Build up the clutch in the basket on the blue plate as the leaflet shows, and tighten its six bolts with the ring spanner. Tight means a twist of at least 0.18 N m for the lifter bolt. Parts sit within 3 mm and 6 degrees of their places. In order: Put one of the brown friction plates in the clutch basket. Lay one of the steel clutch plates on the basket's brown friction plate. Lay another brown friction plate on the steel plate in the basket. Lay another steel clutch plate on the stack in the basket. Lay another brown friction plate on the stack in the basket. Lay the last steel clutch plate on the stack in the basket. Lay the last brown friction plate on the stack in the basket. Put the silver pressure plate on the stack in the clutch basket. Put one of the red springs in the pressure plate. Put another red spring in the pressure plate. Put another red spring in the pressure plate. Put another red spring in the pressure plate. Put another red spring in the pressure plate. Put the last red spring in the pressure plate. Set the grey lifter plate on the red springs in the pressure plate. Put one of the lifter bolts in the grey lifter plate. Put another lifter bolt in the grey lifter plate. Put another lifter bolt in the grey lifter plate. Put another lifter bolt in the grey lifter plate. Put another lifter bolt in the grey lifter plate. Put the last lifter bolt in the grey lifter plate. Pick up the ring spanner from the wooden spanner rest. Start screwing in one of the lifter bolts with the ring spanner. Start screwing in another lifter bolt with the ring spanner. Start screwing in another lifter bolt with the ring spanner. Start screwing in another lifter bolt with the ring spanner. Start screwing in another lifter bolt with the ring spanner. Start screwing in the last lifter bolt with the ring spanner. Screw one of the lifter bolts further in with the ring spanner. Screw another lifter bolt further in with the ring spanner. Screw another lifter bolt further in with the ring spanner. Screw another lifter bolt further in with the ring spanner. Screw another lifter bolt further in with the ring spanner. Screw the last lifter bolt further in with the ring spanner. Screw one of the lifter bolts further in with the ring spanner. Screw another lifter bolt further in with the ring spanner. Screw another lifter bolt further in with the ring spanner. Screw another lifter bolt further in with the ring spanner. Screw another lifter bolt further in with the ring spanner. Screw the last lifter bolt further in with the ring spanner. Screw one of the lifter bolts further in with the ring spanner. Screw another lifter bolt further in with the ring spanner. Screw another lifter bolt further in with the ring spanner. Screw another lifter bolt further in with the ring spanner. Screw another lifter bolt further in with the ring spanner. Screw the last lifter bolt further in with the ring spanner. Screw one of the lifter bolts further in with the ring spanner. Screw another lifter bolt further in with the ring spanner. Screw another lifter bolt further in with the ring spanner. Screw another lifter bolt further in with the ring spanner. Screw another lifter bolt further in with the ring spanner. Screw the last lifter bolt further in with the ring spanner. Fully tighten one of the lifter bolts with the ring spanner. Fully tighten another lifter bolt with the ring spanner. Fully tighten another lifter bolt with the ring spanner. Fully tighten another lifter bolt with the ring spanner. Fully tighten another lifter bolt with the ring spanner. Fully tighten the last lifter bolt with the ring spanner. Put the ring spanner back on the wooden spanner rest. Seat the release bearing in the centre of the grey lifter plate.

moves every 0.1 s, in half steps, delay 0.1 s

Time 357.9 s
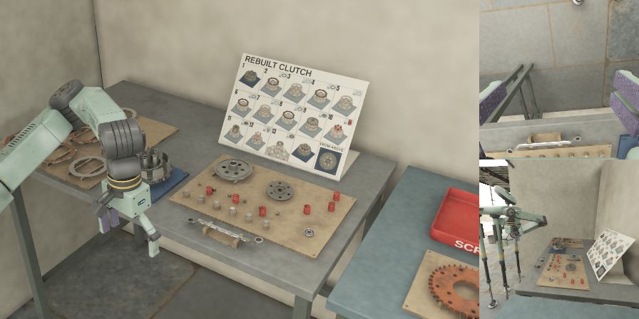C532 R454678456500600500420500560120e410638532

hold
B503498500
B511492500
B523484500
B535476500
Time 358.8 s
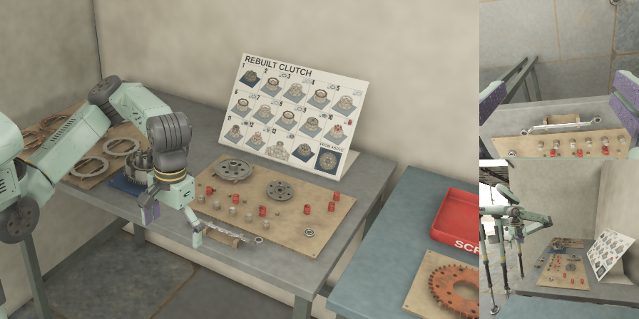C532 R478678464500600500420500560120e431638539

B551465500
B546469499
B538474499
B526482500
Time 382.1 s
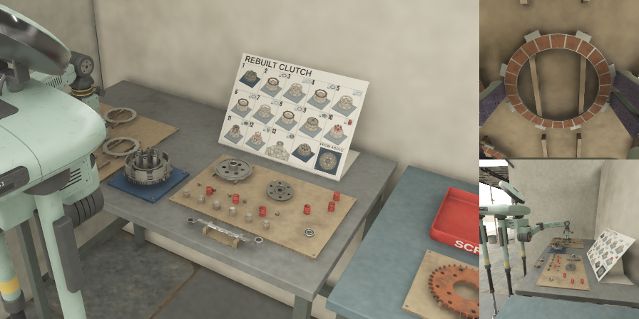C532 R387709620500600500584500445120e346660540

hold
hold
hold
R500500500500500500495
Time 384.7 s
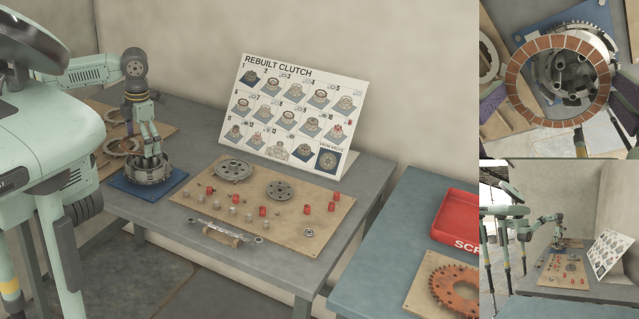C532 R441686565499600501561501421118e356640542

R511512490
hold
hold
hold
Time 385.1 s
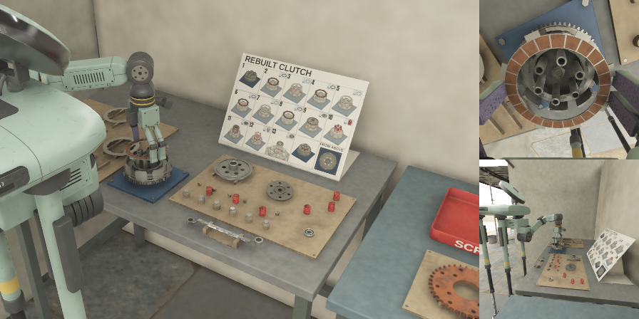C532 R444688562500600500560500420118e357640544

R500514500502500499500
R500526500
R500532500
R500528500
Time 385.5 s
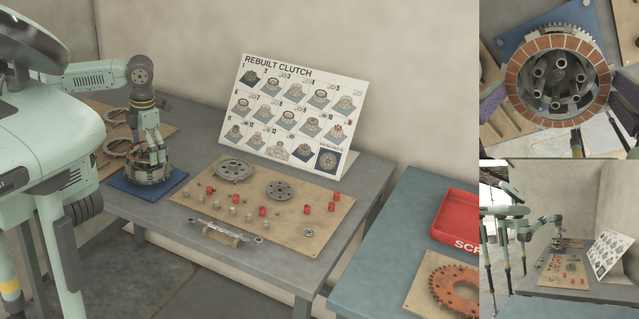C532 R444690562500600501560500420118e357641544

R499522498
R499516498
R500508500
R501504502500500500510
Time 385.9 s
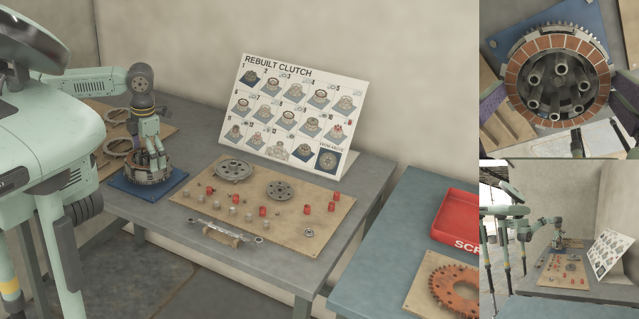C532 R444695562500600500560500420118e356644544

hold
hold
hold
hold
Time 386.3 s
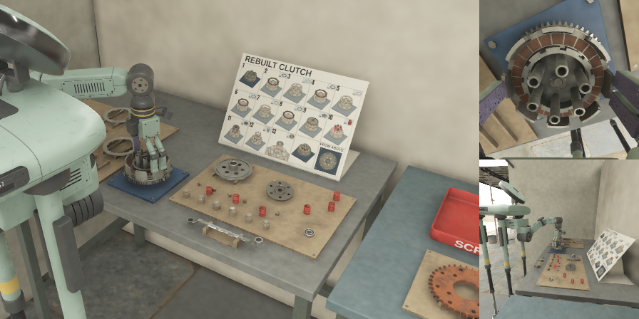C532 R444696562500600500560500420120e356644544

hold
R500484500
R498468501
R490456512
R479458529
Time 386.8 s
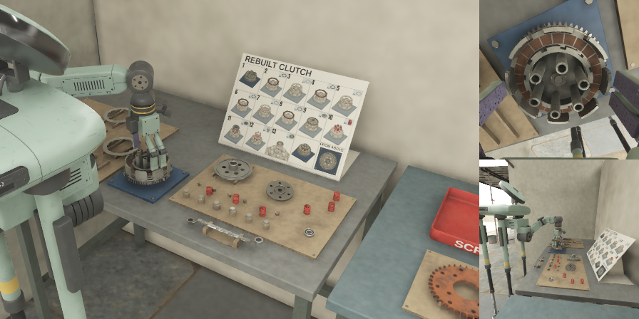C532 R444693562500600501560500420120e356642544

R461472556
R447490577
R438504590
R437510591
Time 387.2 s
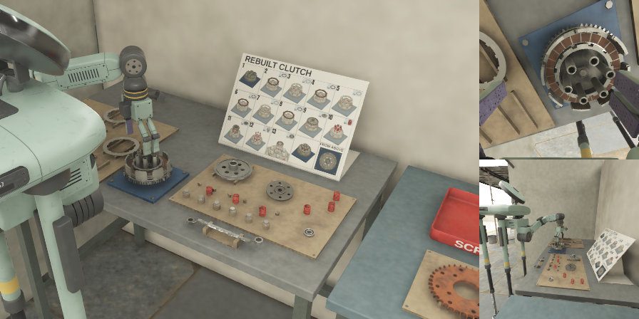C532 R436687575501600500560500420120e353645541

R438522590
R439534587
R443546581
R452548569
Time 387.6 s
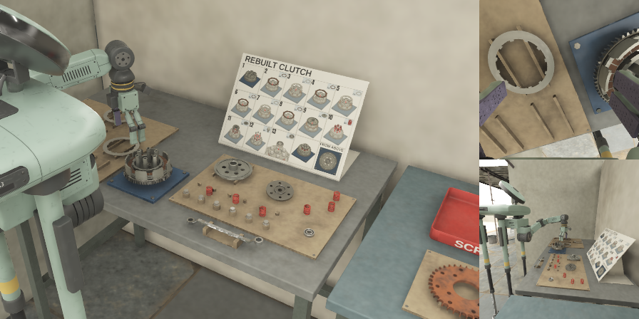C532 R424691591501600500560499420120e351649542

R468552548
R482550527
R493542513
R497526504
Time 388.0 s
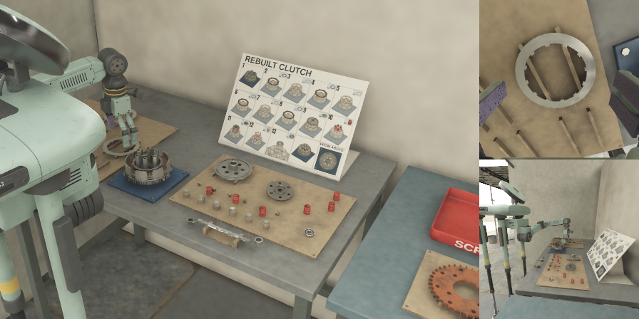C532 R417701601500600500560500420120e350655543

R500512500
hold
hold
R500510500
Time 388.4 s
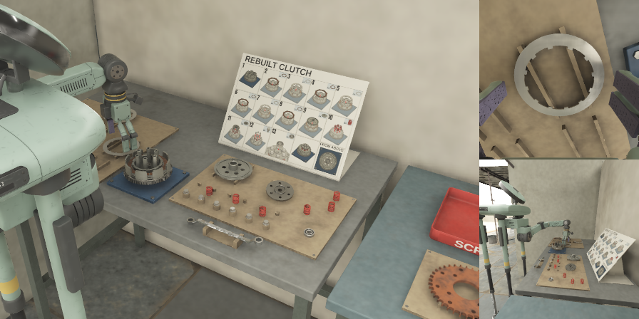C532 R417704602500600500560500420120e349657543

R500522500
R500526500
R500520500
R500512500
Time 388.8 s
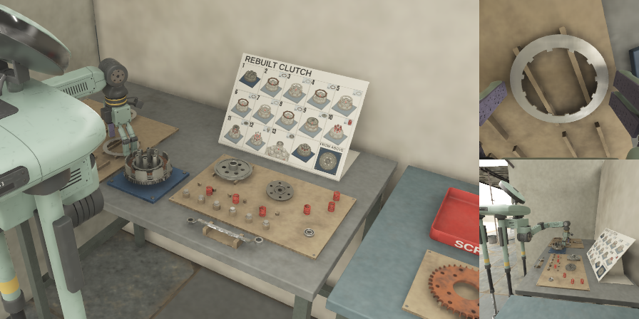C532 R417708602500600501560500420120e349659543

hold
hold
R500498500500500500489
hold
hold
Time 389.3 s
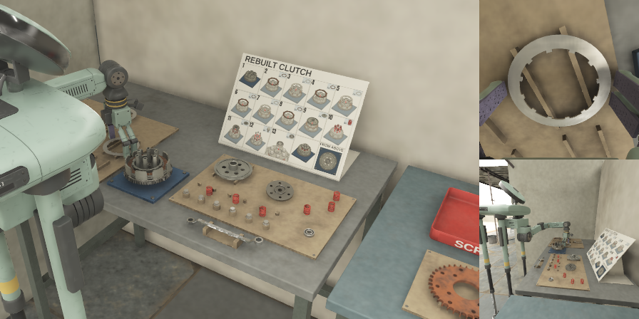C532 R417709602500600500560500420120e349659543

hold
hold
hold
hold
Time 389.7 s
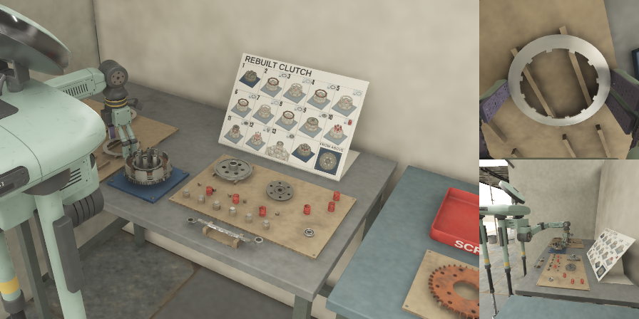C532 R417709602500600500560500420113e349659543

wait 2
R502488499
R503472496
R511448486500498500500
R519430472498494501500
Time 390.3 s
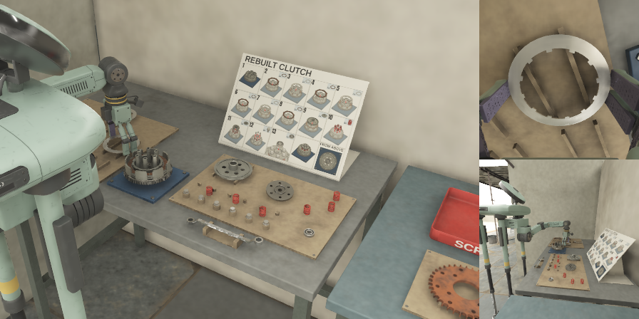C532 R417705601500600501560500420113e349658543

R533424454498492501500
R541428440500490500500
R549442430500490500500
R553456423499490498500
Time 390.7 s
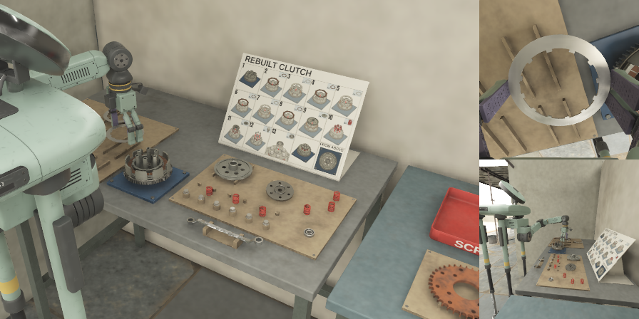C532 R424690591500600501565501424112e351649542

R557476419497490499500
R558490416498492501500
R555498422498494501500
R550500427499494498500
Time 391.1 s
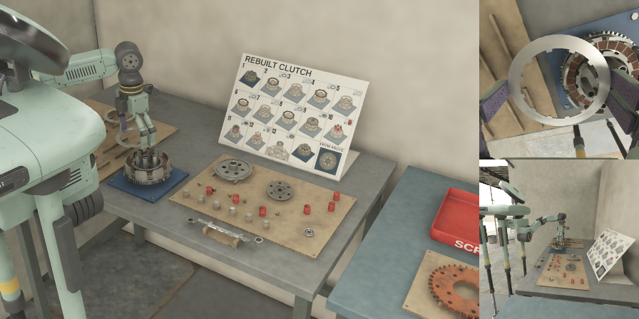C532 R436686575499600501569501428112e353642541

R541502440
R533504454499496498500
R520508474
R511510486
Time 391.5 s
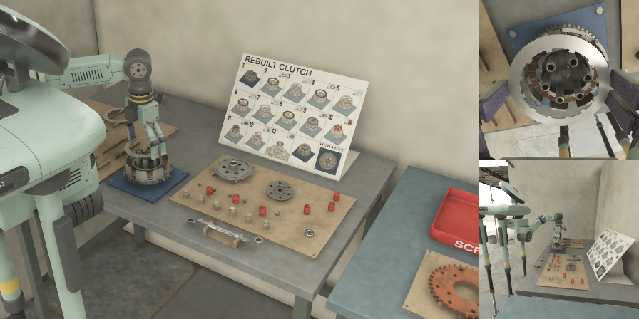C532 R444686563500600501572501431112e356638542

R503508496
hold
hold
hold
R500512500
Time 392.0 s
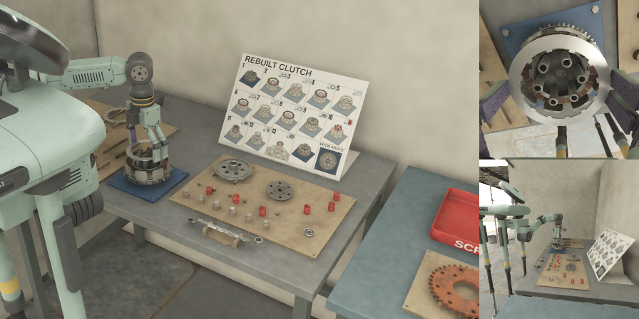C532 R444688563500600500572500431112e357638542

R500524500
R500528500
R498526501
R498520501
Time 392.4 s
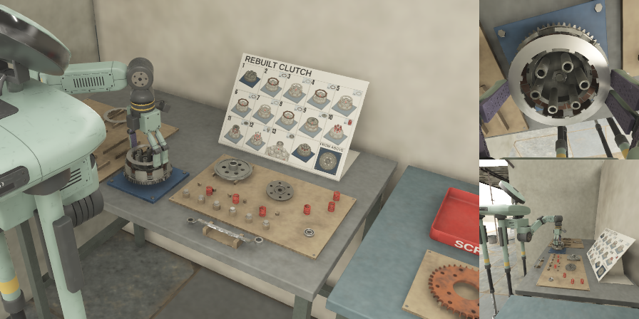C532 R444692563500600500572500431112e356640543

R500514500
R500508500
R500504500500500500510
hold
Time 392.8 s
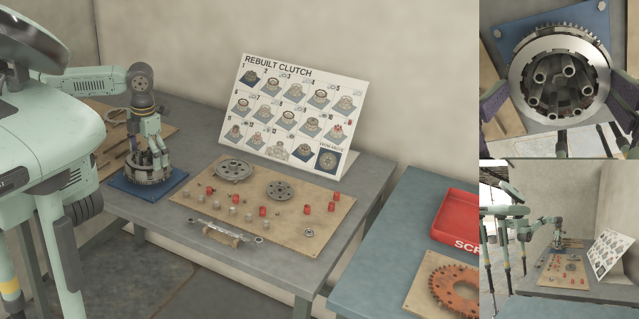C532 R444695563500600500572500431113e356641543

hold
hold
hold
hold
R500482500
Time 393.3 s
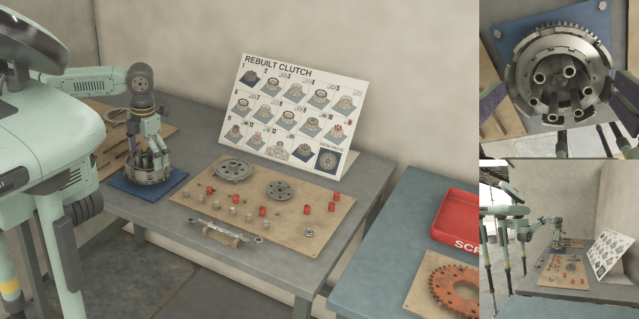C532 R444695563500600500572500431120e356641543

R496466502
R481458507
R461464516
R431478529
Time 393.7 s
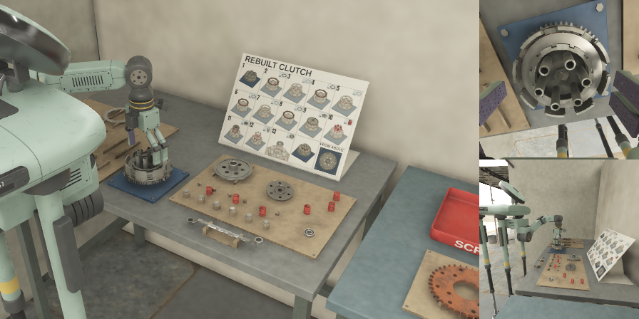C532 R443689563500600500572500430120e355640541

R407492539
R395502545
R395504545
R393508546e458518445
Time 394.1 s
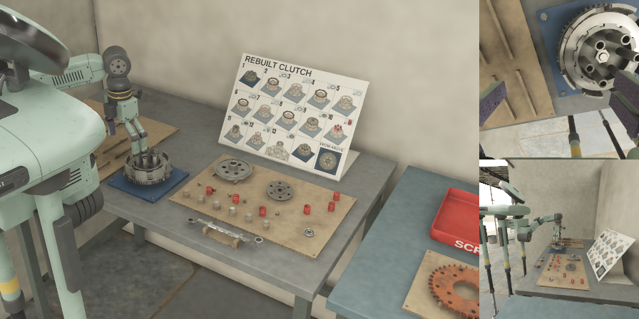C532 R426687570501600500572500431120e345645533

R392512544e464502440
R395514545e471504448
R395514545e476512458
R393514546e483496457
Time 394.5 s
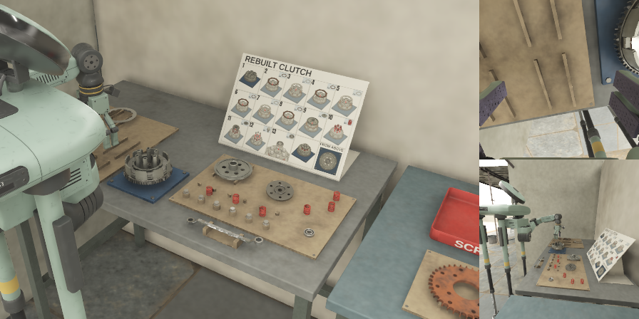C532 R404689579501600500572499430120e337648521

R393514546501498502500e487490462
R395512545
R393514546
R393516546
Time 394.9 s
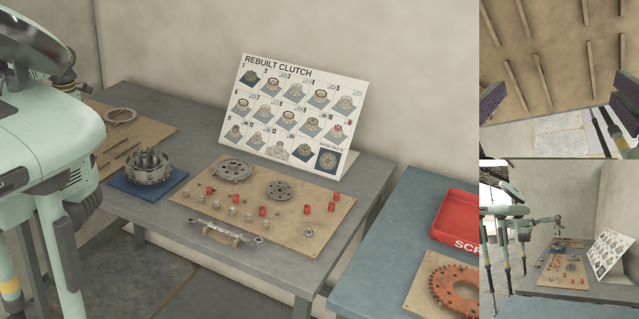C532 R382691589500600500572499431120e334649514

R395516545
R397514544
R395514545
R399514545
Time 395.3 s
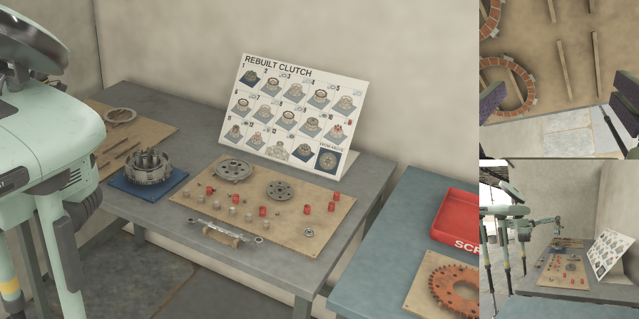C532 R360694598501600500572499431120e333653514

R411518541501498502500
R435528531
R457540522
R481536512
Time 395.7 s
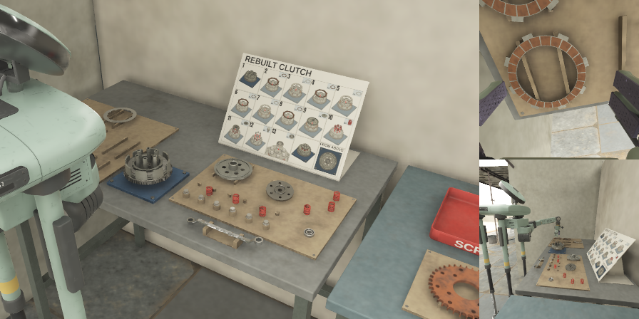C532 R340700606501600499573499432120e334657518

R496526505
hold
R500504500
hold
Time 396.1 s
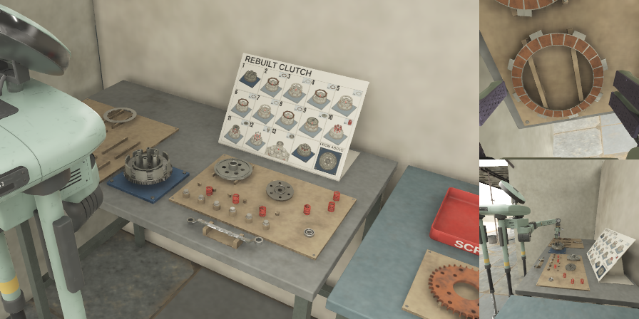C532 R339704607500600500573500432120e333658518

hold
R502508499504500503500
R502518499505500506500
R502522499505500506500
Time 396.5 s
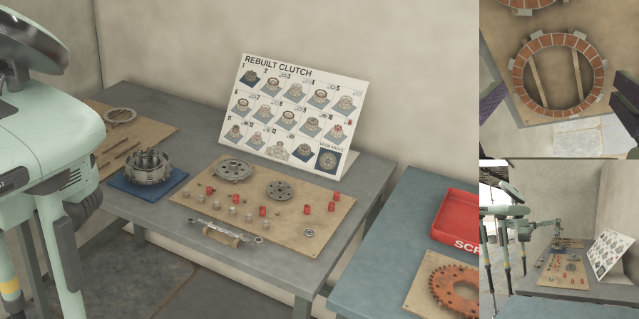C532 R339705607499600501573501432120e333659518

R503518501505500504500
R498512501
R496508502499500498500
R496506502495500496500
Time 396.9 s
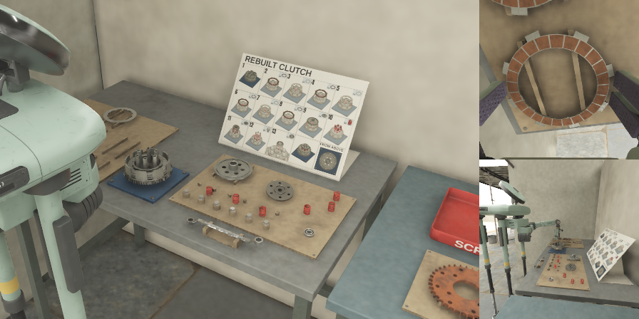C532 R339708607496600504573506432120e332660516

R500506500494500492500
R502504499495500494500
hold
hold
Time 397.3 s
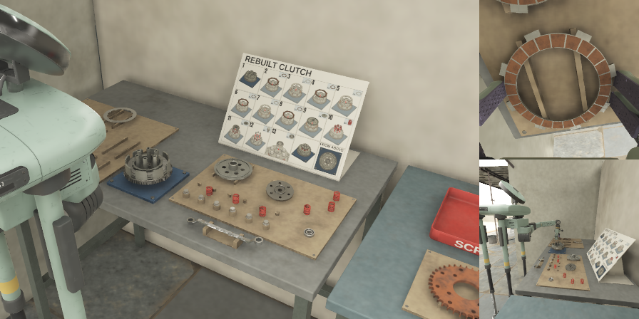C532 R339709607500600500573500432120e332661517

R500500500500500500494
hold
hold
hold
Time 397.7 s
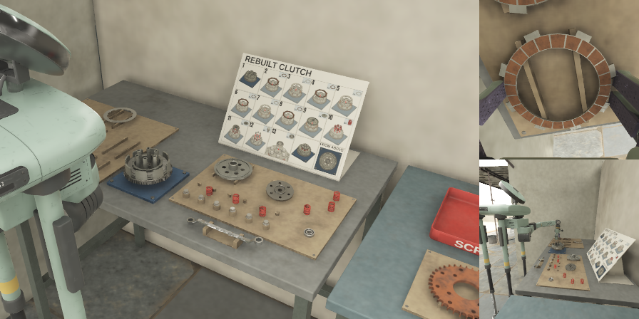C532 R339709607500600500573500432119e332661518

hold
R500500500500500500495
hold
hold
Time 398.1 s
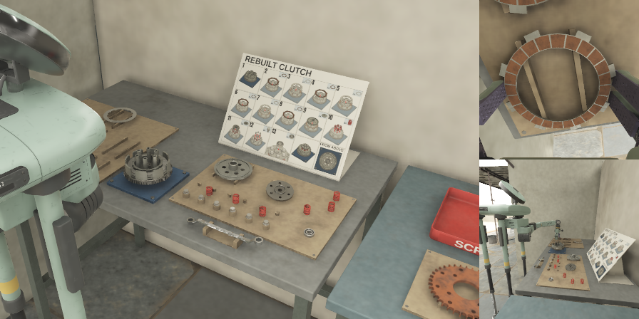C532 R339709607500600500573500432118e332661518

R500498500
R500486500
R504470498
R520458492500502500500
R545456482
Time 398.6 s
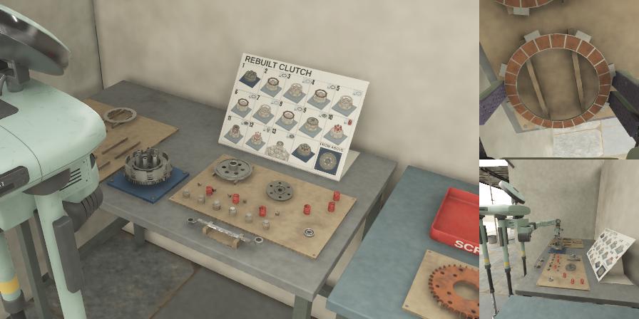C532 R339705607500600500573500432118e333660518

R570462471500504500500
R591474462500504500500
R600478458500506500500
R603478456497506499500
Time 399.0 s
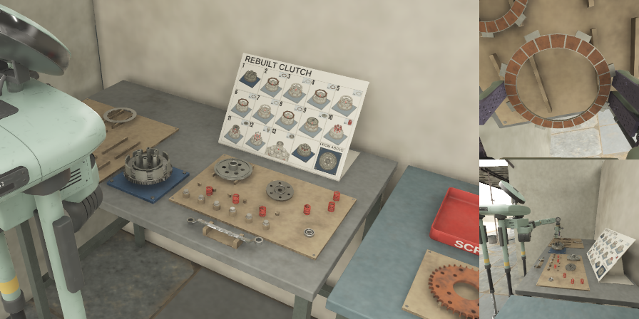C532 R355699600499600501571501430118e332655515

R603478456497506499500
R601480457499504498500
R604478458499506498500
R602478459499506498500
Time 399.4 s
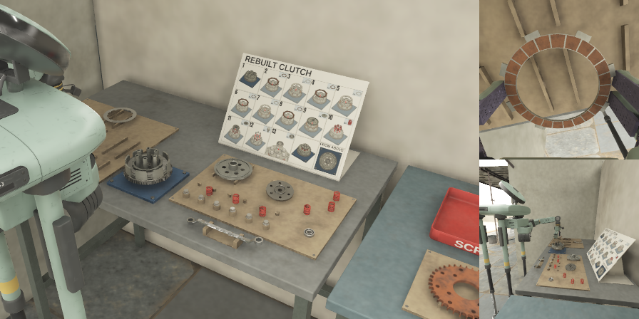C532 R378694590499600501568501427118e334650514

R604478458499506498500
R603478456499506498500
R601478457
R604478458499506498500
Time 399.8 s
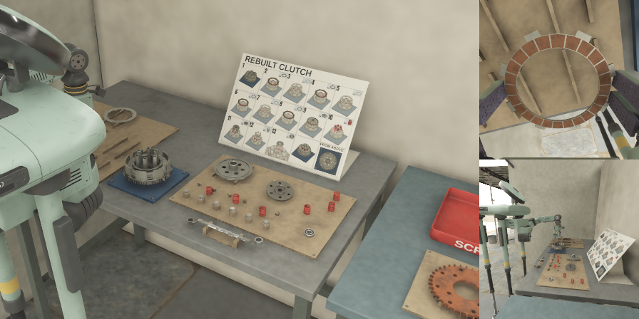C532 R397690582499600500565501424118e336646517

R604482458499506498500
R603486456499506498500
R603492456499504498500e537490555
R602496459499504498500e541504567
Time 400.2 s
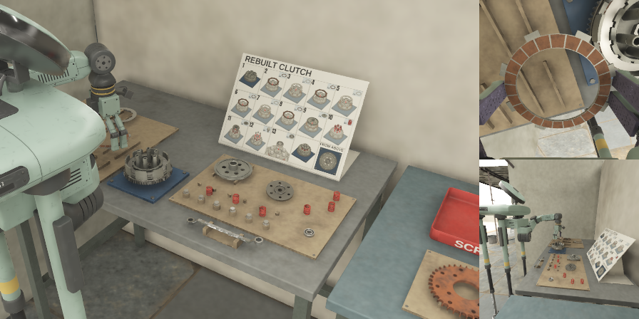C532 R418686573499600500562501422118e342640524

R599498460e546498564
R591498462499502498500e549484551
R577500467e546494550
R559502474499502498500e537514551
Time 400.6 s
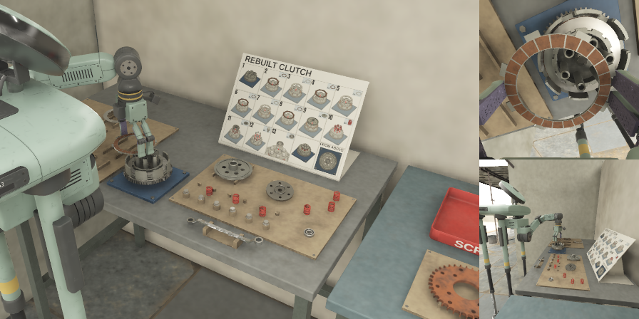C532 R438686565499600500561501421118e352638536

R536508486499502498500e523518536
R519512493e511512517
hold
hold
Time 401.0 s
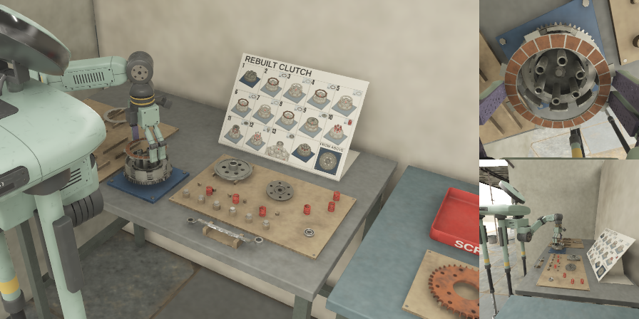C532 R444688562500600500560500420118e357641544

hold
hold
R500514500
R500526500
R500532500
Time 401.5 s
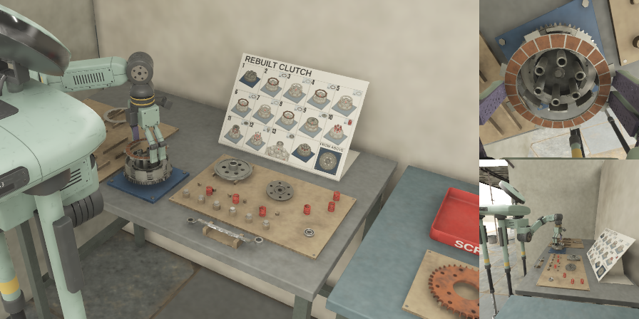C532 R444689562500600500560500420118e357642544

R501530497501500497500
R499524498
R500516500
hold
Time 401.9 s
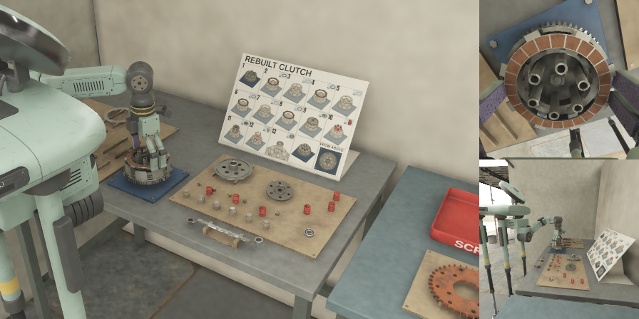C532 R444695562501600500560500420118e356644544

R500502500500500500510
hold
hold
hold
